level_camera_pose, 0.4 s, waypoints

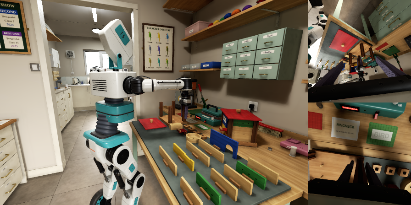R 272 377 1203, 0 100 0, 34 0 -94, 46. L -131 145 1418, 66 68 -31, 42 0 91, 128. Base. Camera 1240, 0 20 98, 100 0 0
R568594551500600500534500406046 L467536605566568469542500591128 B500500500

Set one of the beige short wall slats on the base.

R568561548500600500532500405046
